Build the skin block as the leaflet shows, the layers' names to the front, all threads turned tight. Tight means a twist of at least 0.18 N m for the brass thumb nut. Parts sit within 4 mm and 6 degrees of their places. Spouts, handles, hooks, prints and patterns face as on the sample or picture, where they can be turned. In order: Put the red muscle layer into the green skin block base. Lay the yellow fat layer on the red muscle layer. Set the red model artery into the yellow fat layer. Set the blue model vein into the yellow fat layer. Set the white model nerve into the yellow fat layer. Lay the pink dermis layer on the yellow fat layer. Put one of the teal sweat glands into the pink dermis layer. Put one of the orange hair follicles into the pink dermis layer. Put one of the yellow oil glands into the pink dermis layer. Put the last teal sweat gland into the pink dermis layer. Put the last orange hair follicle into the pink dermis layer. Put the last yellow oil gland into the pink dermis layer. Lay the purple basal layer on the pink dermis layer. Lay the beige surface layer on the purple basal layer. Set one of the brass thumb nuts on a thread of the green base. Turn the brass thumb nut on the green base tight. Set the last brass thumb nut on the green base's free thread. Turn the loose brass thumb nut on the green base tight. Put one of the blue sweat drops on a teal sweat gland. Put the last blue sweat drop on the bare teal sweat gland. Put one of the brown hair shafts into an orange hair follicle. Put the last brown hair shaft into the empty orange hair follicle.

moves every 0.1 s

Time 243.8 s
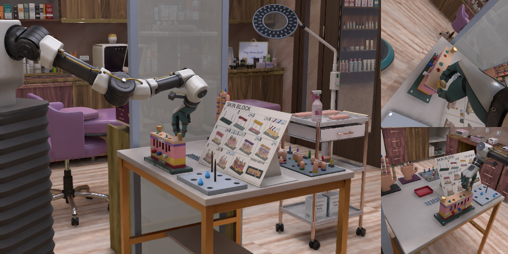C511 R489609772500600500450500587023t515525624i524564626m507563625r490540566l479539560e434556715

R499498498500505499500i500494500m500495500
R499498498499515499500i500500499m500495500
R500499498499526500500t500506499i499496498m499498498
R500499497500535500500t501514497i499493497m499495497r500500497l500500498
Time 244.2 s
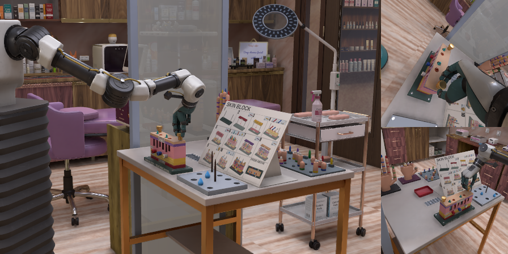C511 R489609772500600499466501594022t515524624i524562625m507561626r490540566l479539560e433557707

R500499497500540500500t502521495i498490497m499491495l501500497
R498498498500541500500t503518495i498489497r500500497
R498498499500539500500t503516496r500500497l501501497
R498499500500537499500i498488496r500500497
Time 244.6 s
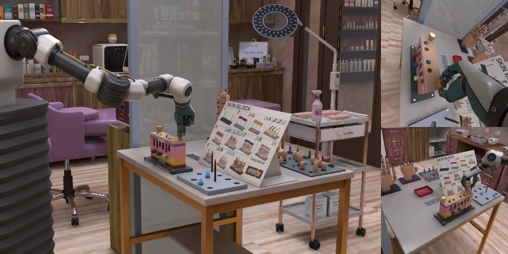C511 R490609771500600499519501598019t514528624i524562626m506561625r490540562l479539556e432553690

R498498500501537499500r500500497l500500498
R497498500501537500500r500500497l500500498
R498499500500539500500
R498499500500545500500r500501498l500501498
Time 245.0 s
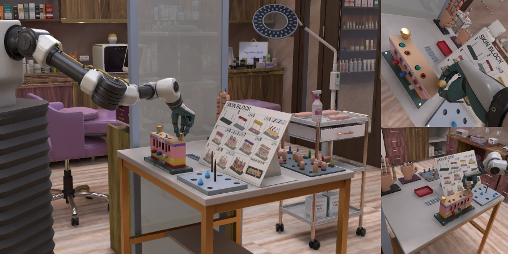C511 R490609771499600500564501577018t514527624i524562625m506560625r490540559l479540553e428557686

R498498500500550499500
R498498500500552499500
R498498500500553500500t504517495r499501498l500501499
R498498501500554500500
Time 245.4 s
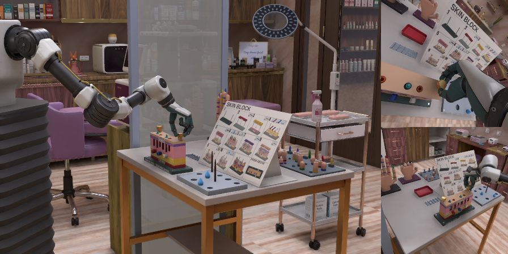C511 R490609771500600500596500528019t514527624i524562625m506560625r490541558l479540552e419574700

R498498501499553500500
R498498501499553500500m500492497r500502499l500501499
R498498501499553500500
R499498501499553499500
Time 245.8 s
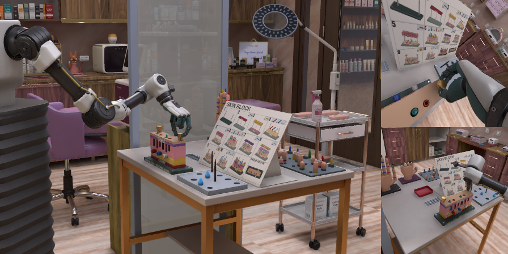C511 R489609771499600501586501449019t514527624i524561625m506560625r490543556l478542551e414579726

R499498501499551499500
R498498501499543499500
R498498501500533500500
R499498501500518500500
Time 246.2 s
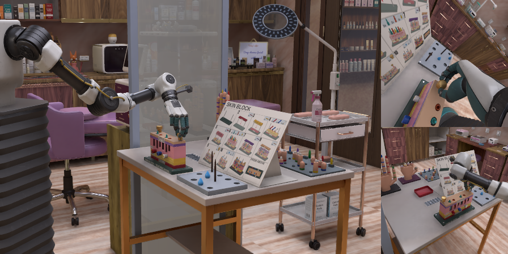C511 R489609771500600500543500410019t513527624i524561625m506561625r490543556l478542551e415571744

R499498501500507500500
hold
hold
R499496501500498499500t504512497i498492498m500494498
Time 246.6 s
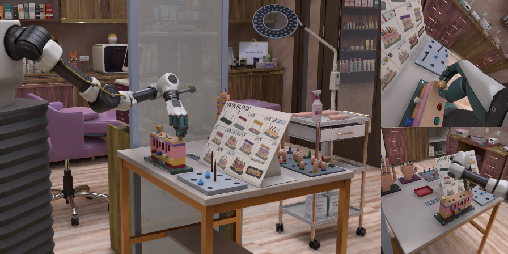C511 R489609771499600500537500407019t513527624i524561625m506561625r490543556l478542551e416569746

R499495501500496499500t501504499i499498499m500498499
Rt500499500i500501500m500501500
R499496501501497500500t500496500i500503500m500503500
R499497501501490500500t500495500i500506500m500506500
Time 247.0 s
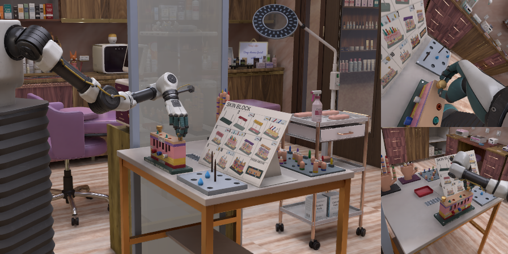C511 R489608771499600500541500409023t514526624i524564626m506563626r490543556l478542551e415570745

R499498500501481500500t501494500i500508499m500510499r500499502l500499501
R499499499500467499500t501498501m500509499r500498506l500499504
R500499499500455499500i500503500m500505500r500498504l500498504
R499498499500449500500m500500501r500498507l501498506
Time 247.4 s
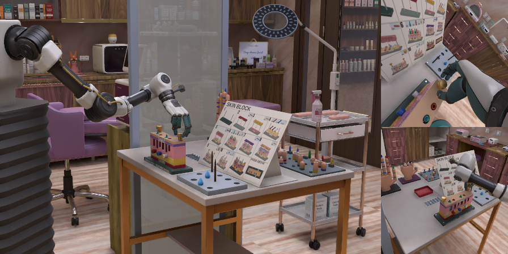C511 R489609771500600500574500433036t514521625i524572625m506573625r490541560l478541554e413577733

R499497499500449500500m500498500r500499505
R498498500501448500500r500500505l501499504
R499499500501448500500r500500502
R499498500501447500500
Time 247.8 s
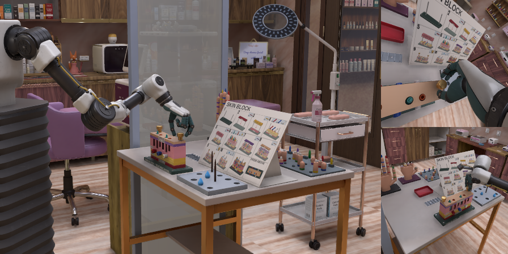C511 R489608771500600499600500498035t514522625i524572625m506571625r490540566l479539559e416578709

R499498500501448500500
R498498501501448500500
R498498501501449501500
R499497501501454501500
